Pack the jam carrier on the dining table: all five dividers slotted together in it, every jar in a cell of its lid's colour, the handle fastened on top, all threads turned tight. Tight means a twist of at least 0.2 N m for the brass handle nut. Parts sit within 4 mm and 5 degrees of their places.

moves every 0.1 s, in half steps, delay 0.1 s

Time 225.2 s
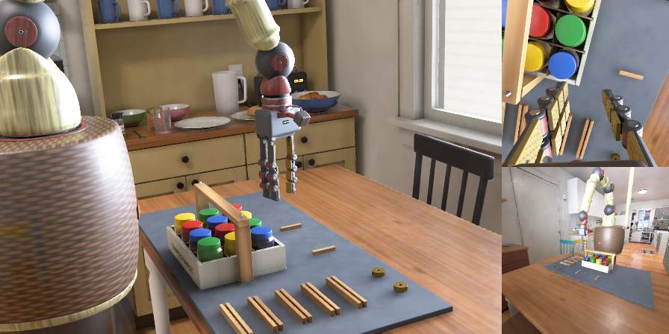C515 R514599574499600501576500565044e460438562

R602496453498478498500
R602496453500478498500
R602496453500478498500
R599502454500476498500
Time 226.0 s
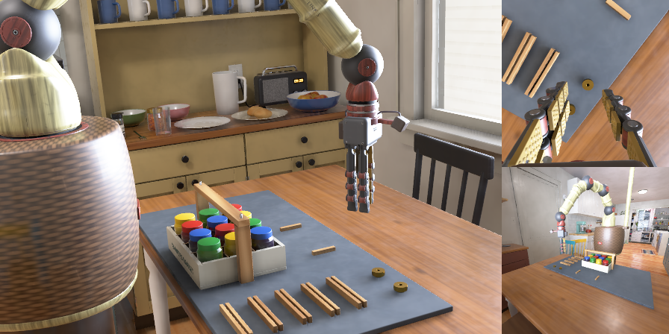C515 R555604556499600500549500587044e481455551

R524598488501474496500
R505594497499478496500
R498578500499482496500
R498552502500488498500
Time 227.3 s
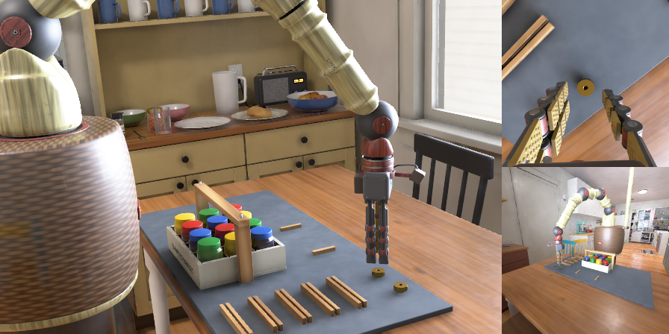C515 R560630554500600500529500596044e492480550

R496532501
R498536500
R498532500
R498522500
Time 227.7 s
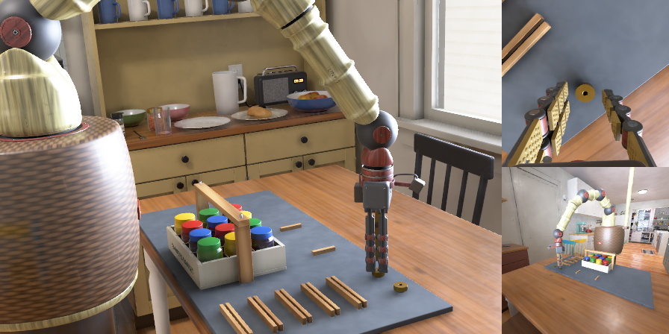C515 R560636554500600500529500596044e493485550

R500508500
R498500500
hold
R496496499500500500471
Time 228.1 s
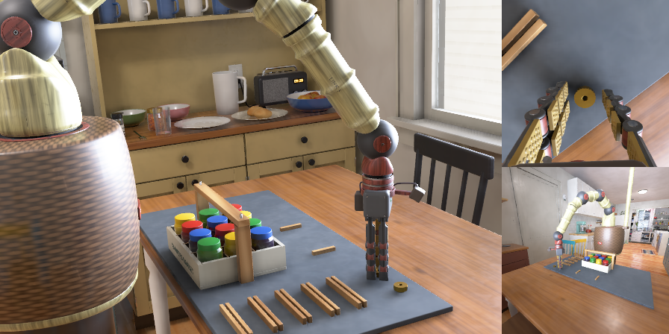C515 R560640554500600500529500596044e494488550

R498498500
R498498500
hold
hold
hold
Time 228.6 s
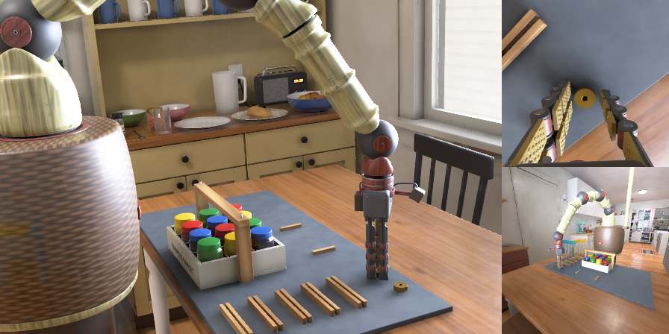C515 R560640554500600500529500596033e494488550

hold
hold
hold
hold
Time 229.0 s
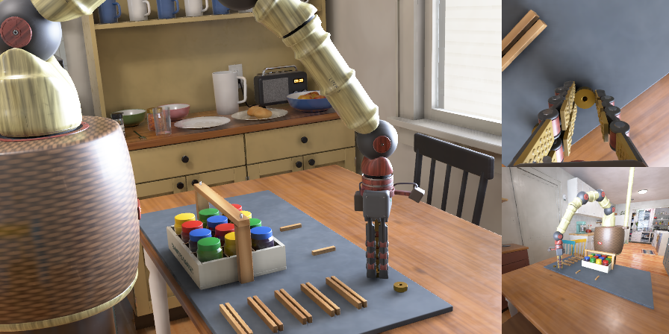C515 R560640554500600500529500596024e494488550

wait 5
R498496502
hold
hold
hold
R496484499
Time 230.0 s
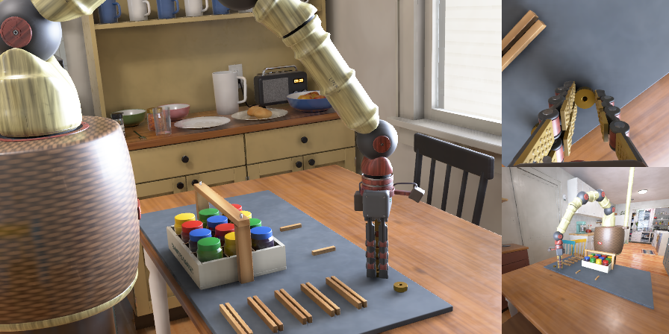C515 R560640554500600500529500596024e494488551

R496470499
R498448498
R498434500
R500426500
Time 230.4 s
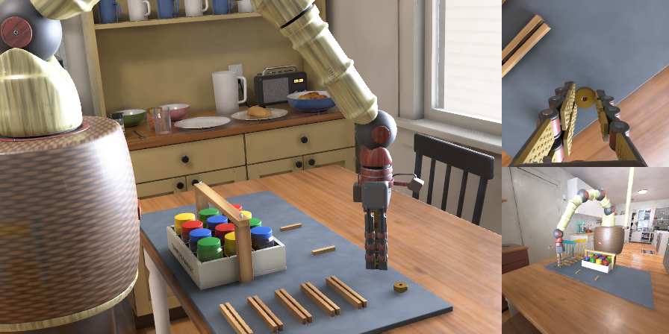C515 R560633554501600500529499596024e492483551

R498432500
R498448500
R498464500
R498480500
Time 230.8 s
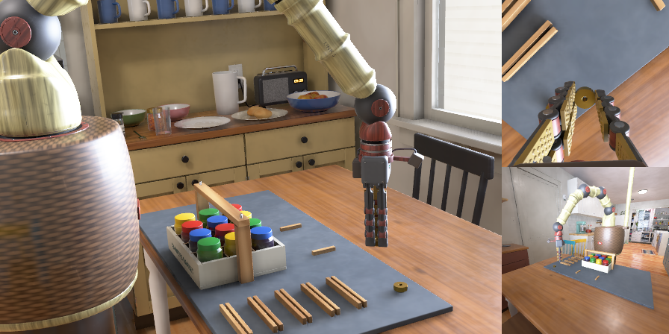C515 R560621554500600500529500596024e490473550

hold
hold
hold
R498480498
R498458498
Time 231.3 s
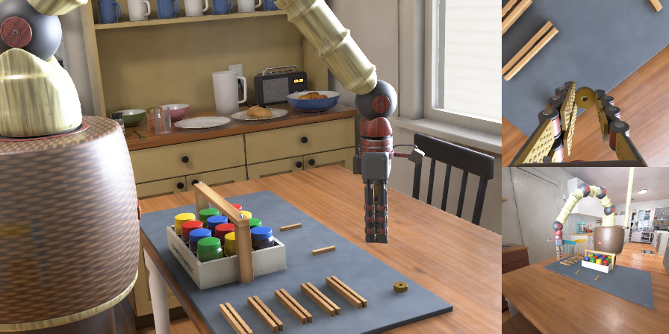C515 R560620554500600500529500596024e489471550

R498426500500498500500
R492406501
R486392502500496500500
R471394501
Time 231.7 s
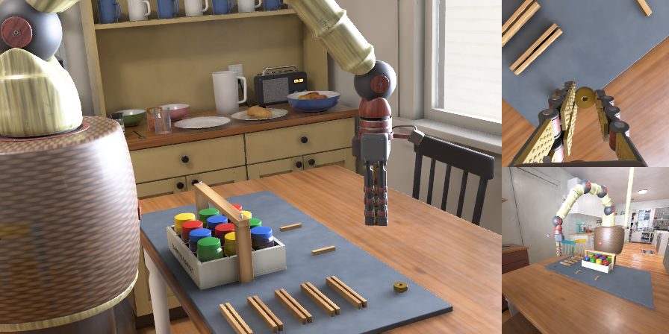C515 R559607554501600500528500596024e485461550

R447406501500496500500
R422424503
R402450503500496502500
R393472506
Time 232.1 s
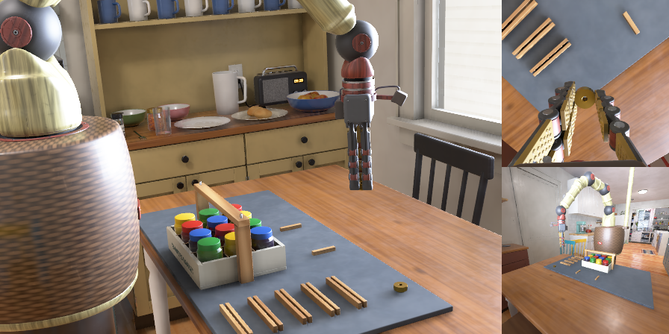C515 R550589555502600500526499597024e474444550

R389490505
R389496505500498502500
R388500505
R386500504502496502500
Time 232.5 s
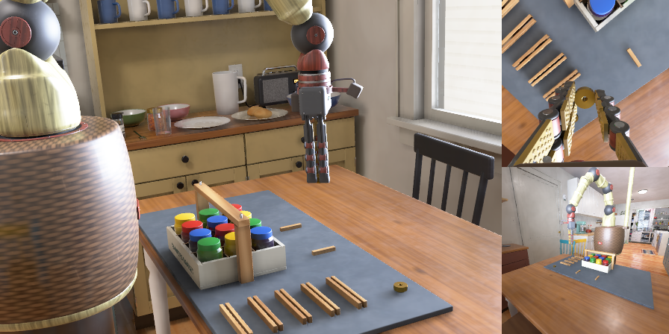C515 R528585556501600500524500597024e461433550

R386498504
R390496503500498502500
R398498504500498502500
R408500502e459486503
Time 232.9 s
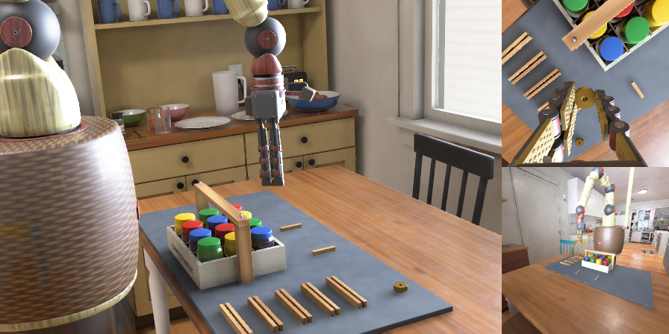C515 R505585557501600500522499598024e449426551

R429502502e471492503
R449506501500498502500e485498503
R474510499e501508504
R490514498
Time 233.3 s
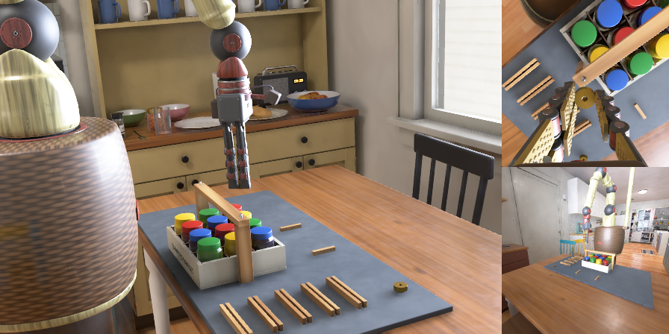C515 R489586558501600500521500598024e442423551

R498508498
hold
hold
hold
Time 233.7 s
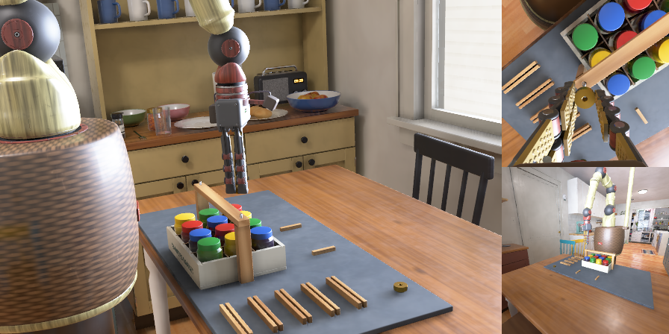C515 R489589558500600500520500598024e443425552

hold
R498498498
hold
hold
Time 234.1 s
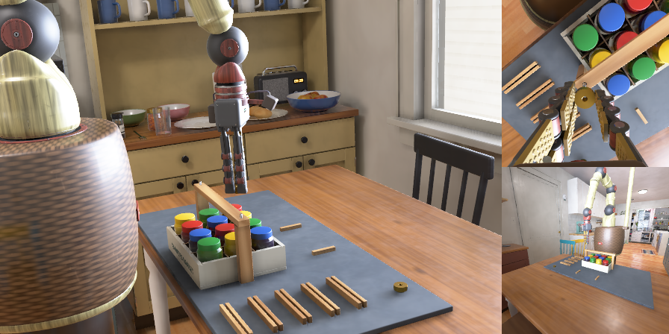C515 R488588558500600500520500598024e443425552

R498498498
hold
hold
R498514498
R499530496
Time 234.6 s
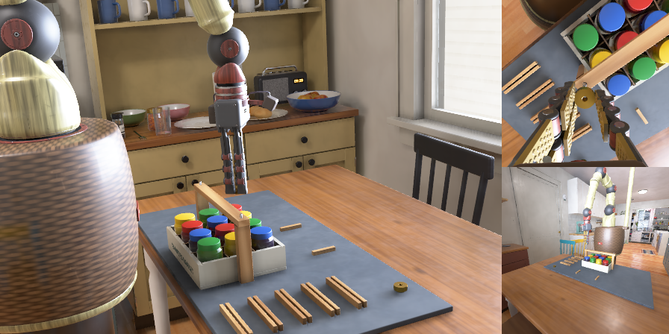C515 R488589558500600500520500598024e443425552

R499542496
R502540498
R500530498
R498518498
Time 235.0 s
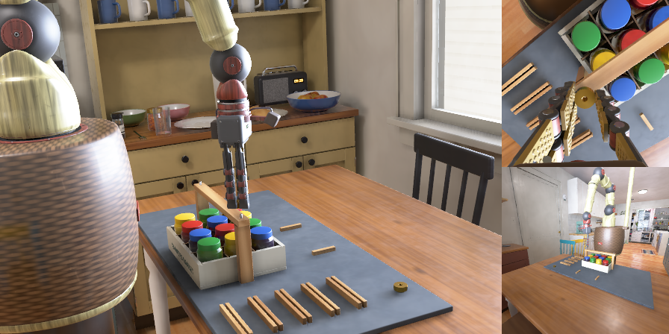C515 R489598558500600500520500598024e449430552

R498506498
hold
hold
hold
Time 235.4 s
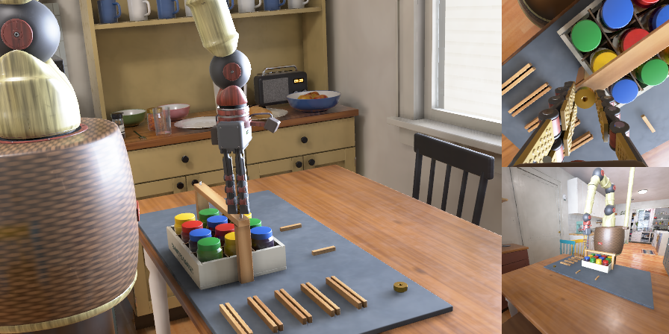C515 R489600558500600500520500598024e451433553

R498500498
R498502498
R498504498
R498504498
R496504499
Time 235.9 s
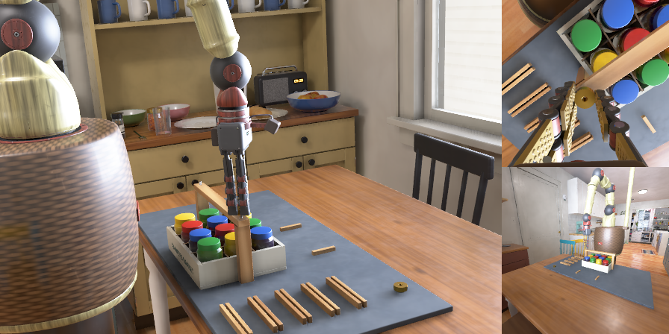C515 R489601558500600500520500598024e452433553

R496504499
R496504497
R496506497
hold
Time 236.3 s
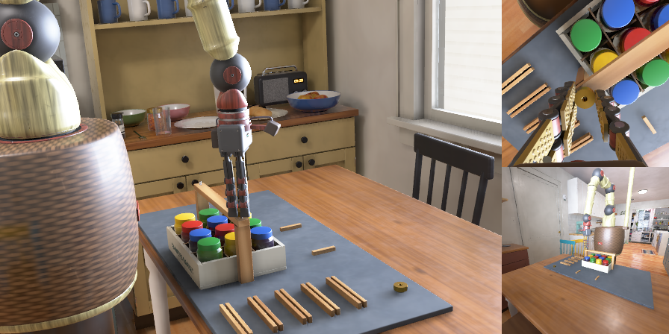C515 R489601558500600500520500598024e452434553

R500498498
R498498498
hold
hold
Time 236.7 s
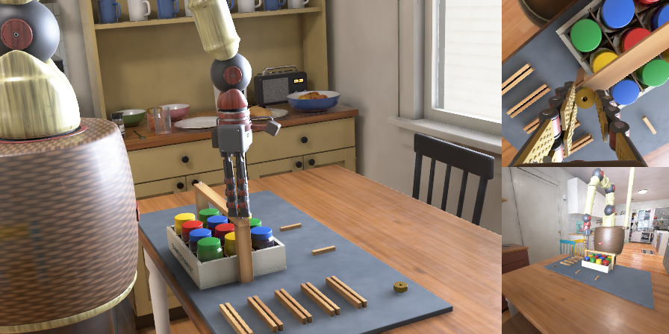C515 R489601558500600500521500598024e452434553

hold
hold
R498498498500508500500
R496498497500546500500
R496498497500588500500
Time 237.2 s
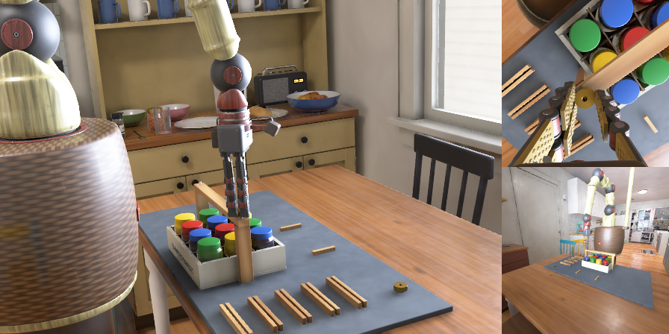C515 R489601558500600500525500597024e452434553

R496498497500610500500
R496498497500614500500
R496498497500614500500
R496498499500614500500
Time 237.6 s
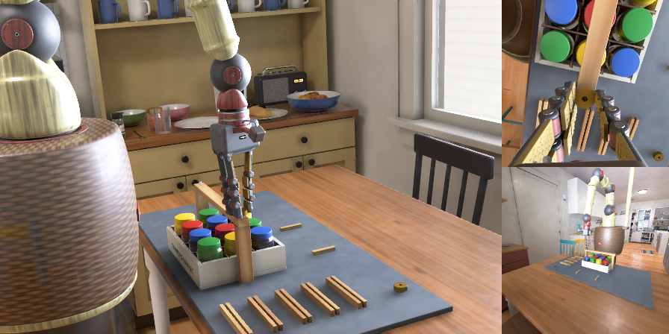C515 R489601558501600500586499552024e452434553

R496498499500616500500
R496498499500616500500
R496498499502614500500
R496498499502614500500
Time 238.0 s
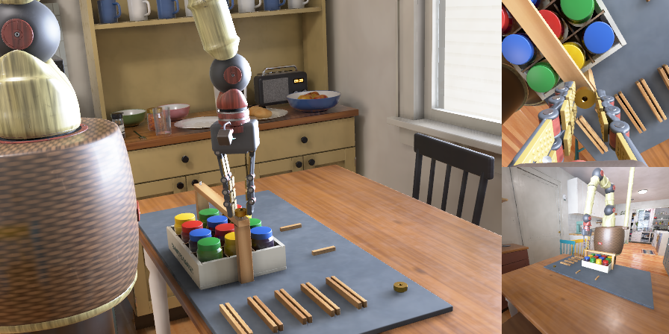C515 R489601557501600500596499473024e453434553

R496496499500616500500
R496496499500616500500
R498496500500614500500
R498496500500614500500
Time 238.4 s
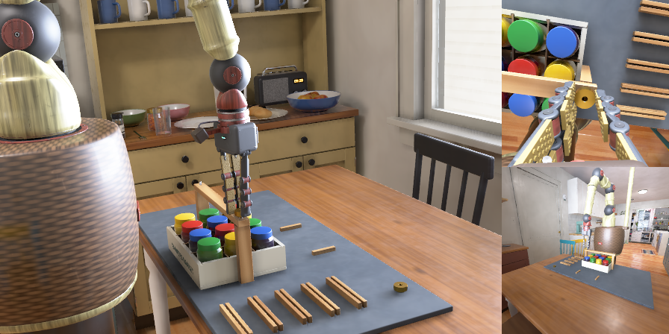C515 R489601557501600500546499411024e453434553

R498496500500614500500
R498496500500616500500
R498496500500616500500
R498496500500614500500
